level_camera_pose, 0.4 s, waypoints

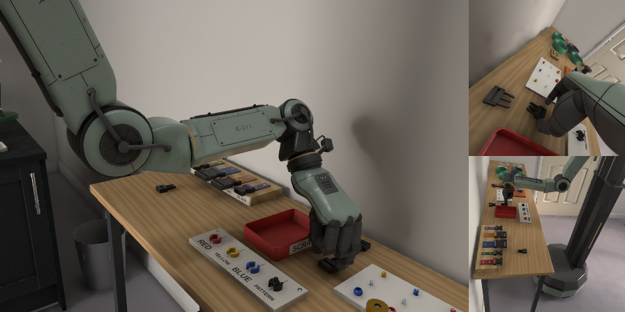R 190 404 619, -1 100 0, 53 0 -85, 23, tips 20 26 148, 20 86 150, 8 52 89, -14 48 79. Camera 437, 1 33 94, 100 -3 0
R548601405499600500553500415023t500500500i500500500m500500500r500500500

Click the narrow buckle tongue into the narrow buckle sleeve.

R547605405500600500553500415027t500498500i500502500m500500501r501500500
